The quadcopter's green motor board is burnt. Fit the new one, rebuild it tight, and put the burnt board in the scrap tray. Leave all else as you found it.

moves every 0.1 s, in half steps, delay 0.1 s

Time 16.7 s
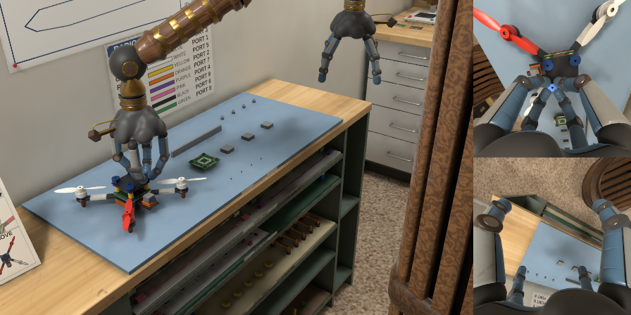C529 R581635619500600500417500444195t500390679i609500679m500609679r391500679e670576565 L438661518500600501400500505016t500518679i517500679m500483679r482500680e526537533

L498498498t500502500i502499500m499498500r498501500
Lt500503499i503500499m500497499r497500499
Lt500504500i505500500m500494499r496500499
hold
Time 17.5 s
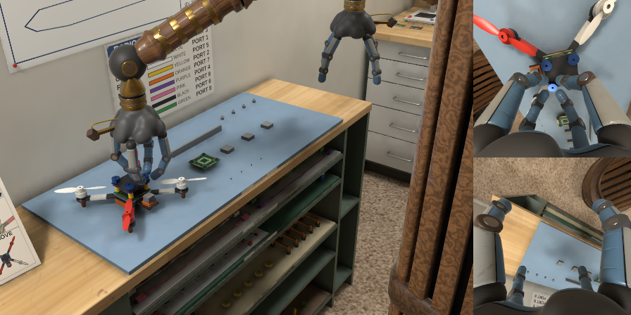C529 R581635619500600500417500444195t500390679i609500679m500609679r391500679e670576565 L438661518500600500404500528028t500524679i523500679m500476679r476500679e529541531

L500500498502604500500
L500500496502604500500
L498500496502604500500
L498500496502604500500e517552471
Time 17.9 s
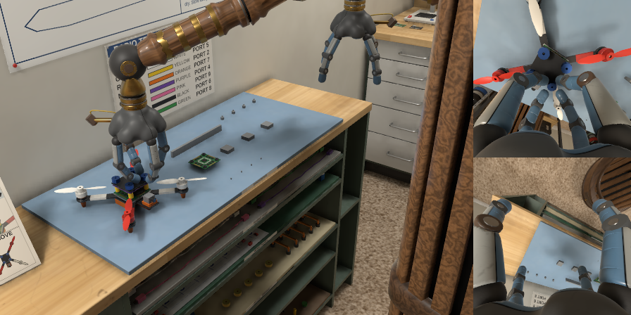C529 R581635619500600500417500444195t500390679i609500679m500609679r391500679e670576565 L438661518500600500452500588028t500523679i523500679m500476679r476500679e535553525

L498502498502606500500
L498500498502608500500
L500500496500608500500
L500500496500608500500
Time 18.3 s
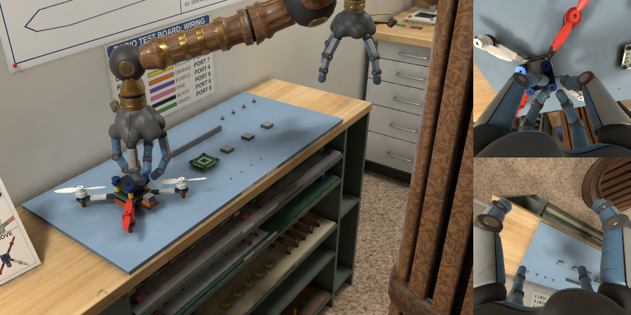C529 R581635619500600500417500444195t500390679i609500679m500609679r391500679e670576565 L438661518500600500532500595028t500523679i523500679m500476679r476500679e539566517

L498502498502608500500e504554454
L498502498502608498500
L498500496502608498500
L498500496502608500500
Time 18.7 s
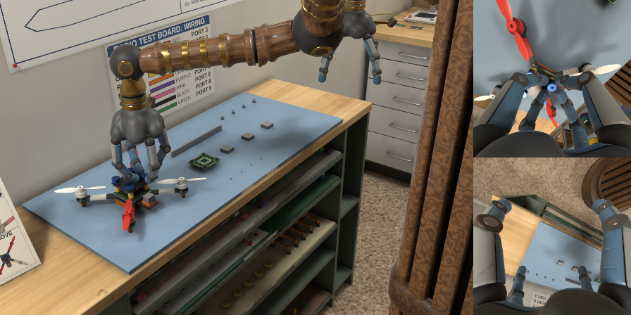C529 R581635619500600500417500444195t500390679i609500679m500609679r391500679e670576565 L438661518500600499587500550028t500523679i523500679m500476679r476500679e540575509

L498500498502608500500
L500500496502606498500e485550440
L500502496502606498500
L498500498502608500500
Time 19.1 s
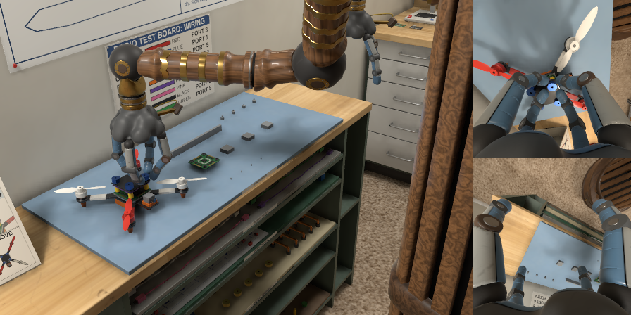C529 R581635619500600500417500444195t500390679i609500679m500609679r391500679e670576565 L438661518500600500592500461028t500523679i523500679m500476679r476500679e538590491

L498500498502608500500e476540437
L500500496502608498500
L500500496502608498500
L498500496502608500500e471526447
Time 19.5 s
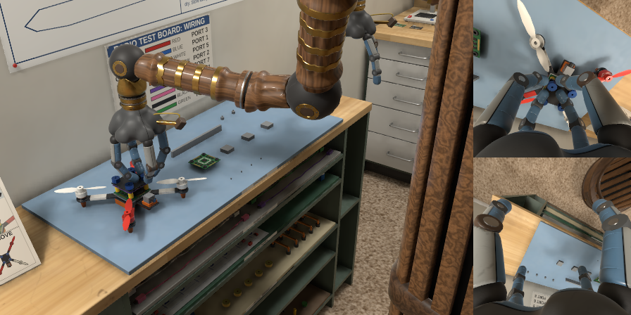C529 R581635619500600500417500444195t500390679i609500679m500609679r391500679e670576565 L438661518500600500534500406028t500523679i523500679m500476679r476500679e533599476

L498500496502608500500
L500500498502608500500
L498500496502606500500e475512466
L498500496502606498500
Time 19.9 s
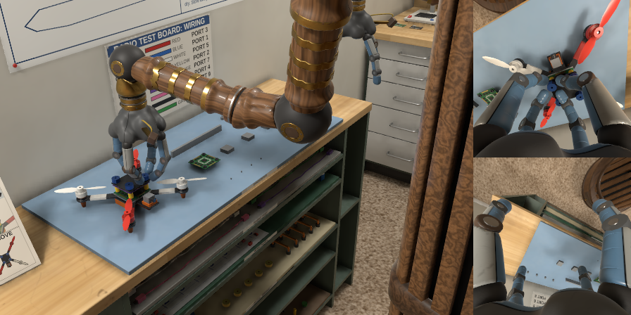C529 R581635619500600500417500444195t500390679i609500679m500609679r391500679e670576565 L438661518500600500463500407028t500523678i523500679m500476679r476500679e528603467

L500498498502604500500
L498500496502600500500e484506482
L498500498502598500500
L500500498502598500500
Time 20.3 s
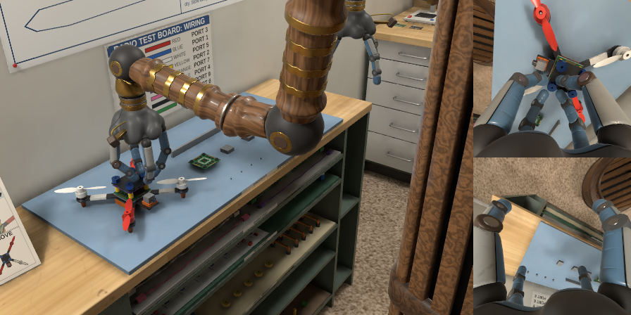C529 R581635619500600500417500444195t500390679i609500679m500609679r391500679e670576565 L438661518500600500405500470028t500523678i523500679m500476679r476500679e523605460

L500498496500598500500
L500498496500584500500t500496500i495500500m500504500r505500500e492500497
L500500498502550500500
L500500498502518500500t500496500i495500500m500504500r505500500
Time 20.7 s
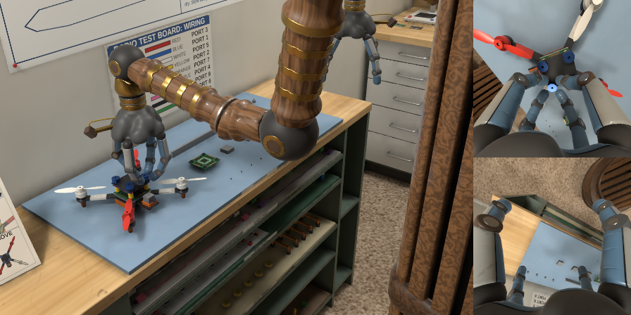C529 R581635619500600500417500444195t500390679i609500679m500609679r391500679e670576565 L438661518500600500406501535024t500522679i522500679m500478679r478500679e521606457

Lt500496500i494500500m500505500r506500500
Lt500496500i494500500m500505500r503500500
Lt500499500i498500499m500501500
Lt500497498i494500496m500505497r507500496
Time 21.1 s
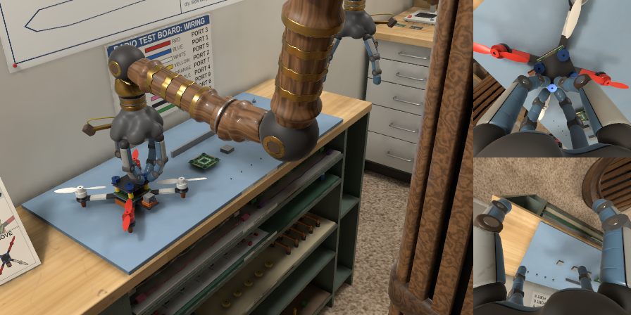C529 R581635619500600500417500444195t500390679i609500679m500609679r391500679e670576565 L438661518500600500408500539018t500519679i518500680m500481680r481500680e521606457

Lt500494496i490500493m500509494r511500493
Lt500492495i487500492m500512493r514500492
L500498498500486500500i487500493
L500498498500446500500r512499493
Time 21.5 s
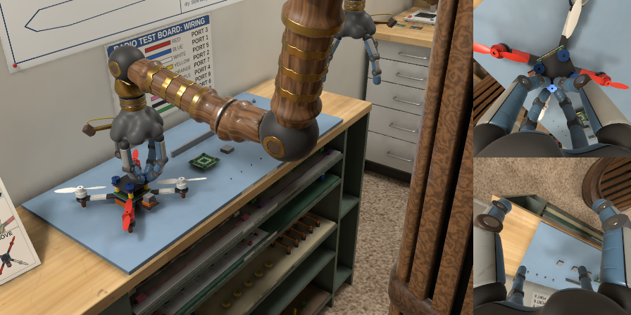C529 R581635619500600500417500444195t500390679i609500679m500609679r391500679e670576565 L438661518500600500406500535016t500518678i517500679m501482678r482500679e521606457

L500498498500414500500
L500498496500404500500t500494497m498511495r512501494e512494523
L500498498500402500500
L502498498500398500500i488497494m496511494r512504494
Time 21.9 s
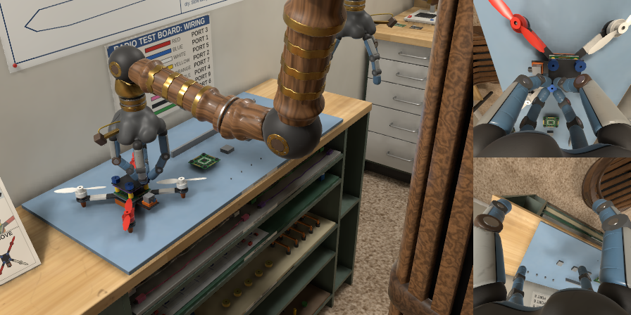C529 R581635619500600500417500444195t500390679i609500679m500609679r391500679e670576565 L438661518500600500403500476015t500517678i517502679m502482678r482498679e523605459

L502498498500398500500e515490532
L500498498500398498500
L500498498500396498500i488496494m497510495
L500498498498394500500e522484546
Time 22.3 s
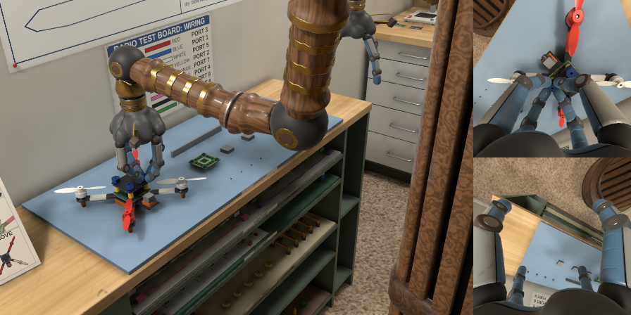C529 R581635619500600500417500444195t500390679i609500679m500609679r391500679e670576565 L438661518501600501448501414015t500517678i517502679m501483678r482500679e527604464

L500498498498394500500
L502498498500394500500e526474561
L500498498500392500500
L500498500498392500500i489497494r512504494e525464573
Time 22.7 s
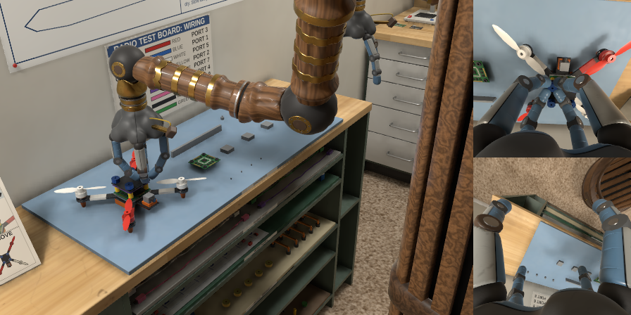C529 R581635619500600500417500444195t500390679i609500679m500609679r391500679e670576565 L438661518500600501537501407015t500517678i516500679m500483678r482500679e534599477

L500498500498392498500
L500498498500392498500
L500498498498392500500e517450574
L500498498498392500500
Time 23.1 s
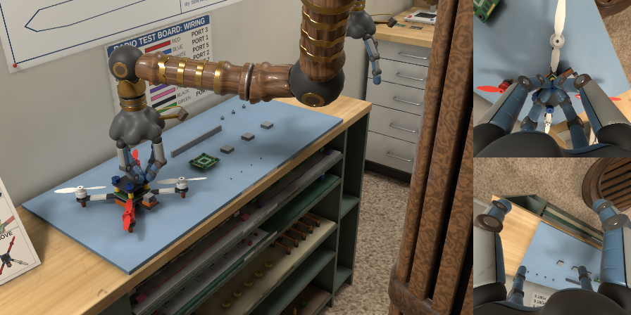C529 R581635619500600500417500444195t500390679i609500679m500609679r391500679e670576565 L438661518501600501589500455015t500517678i516499679m500483678r482501679e538592488

L498498498498392500500
L498498498498392500500r513502493e502440568
L498498498500392500500
L498498498500392500500
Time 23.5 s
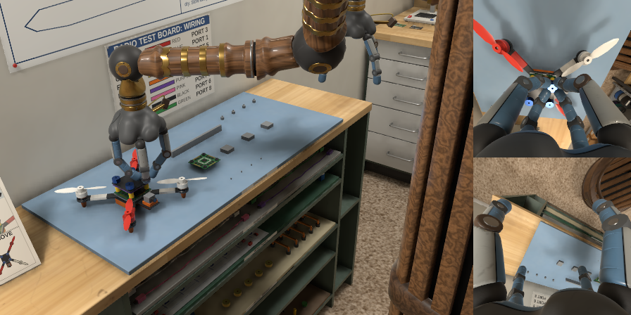C529 R581635619500600500417500444195t500390679i609500679m500609679r391500679e670576565 L438661518501600501594499534015t500517678i516499679m500483678r482501679e540580503

L498498498498392500500
L496498498498392500500
L496498498498392500500i489500494m499510494r513501493
L498498498500390500500e479436548
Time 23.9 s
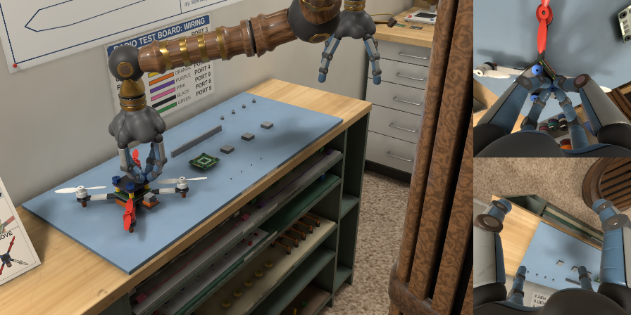C529 R581635619500600500417500444195t500390679i609500679m500609679r391500679e670576565 L438661518501600500538499592015t500517678i516499679m500483678r482501679e539568515

L498498498500390500500
L496498498498394500500
L496498496498396500500
L496498496498396502500
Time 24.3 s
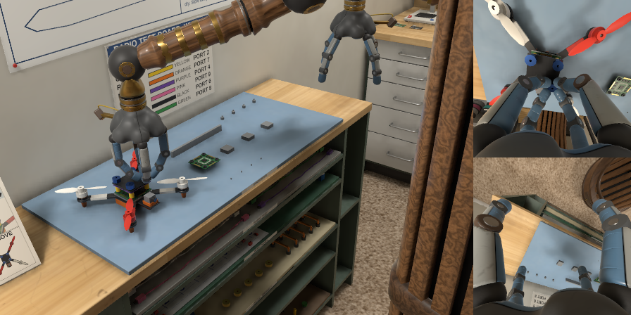C529 R581635619500600500417500444195t500390679i609500679m500609679r391500679e670576565 L438661518501600500459500591015t500517678i516500679m500483678r482501679e535554524

L496498496500396500500
L496498496500398500500
L496498496498398500500e466446523
L498498496498414500500t500497498i494499497m499505497r507501496
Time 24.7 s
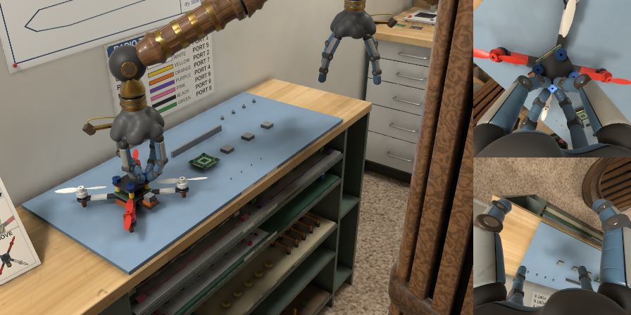C529 R581635619500600500417500444195t500390679i609500679m500609679r391500679e670576565 L438661518501600501406500535015t500517678i516500679m500483678r482501679e529544530

L496496498500452500500t500499500i499500500m500501500r501500500
L496496496500484500500t500501500i501500500m500499500r499500500
Lt500502500i501500500m500499500r499500500
Lt500503499i502500499m500499499r498501499
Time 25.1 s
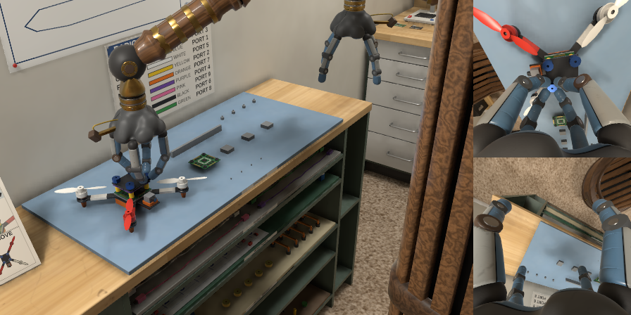C529 R581635619500600500417500444195t500390679i609500679m500609679r391500679e670576565 L438661518500600500400500504019t500519678i517500679m500480679r480500680e526537533

Lt500503500i503500500m500498499r498501499
Li504500500m500497499r497500499
Li503500500r498500500
L500498498500520500500t500501500i503500500m500499500r498500500
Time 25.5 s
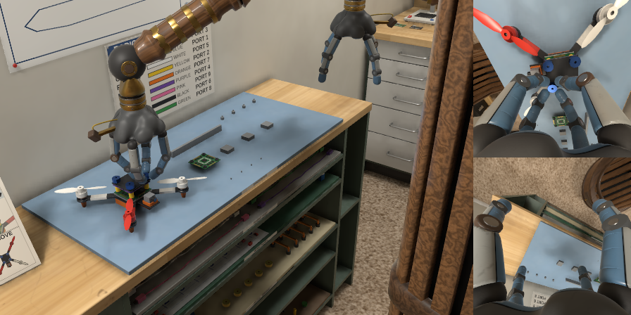C529 R581635619500600500417500444195t500390679i609500679m500609679r391500679e670576565 L438661518500600500400500504024t500521678i521500679m500478677r477501679e526537533

L500498498500560500500t500502500i503500500m500499501r499500500
L500500498500592500500r499499500
L500500498502602500500t500502501m500499501
L500500498502602500500
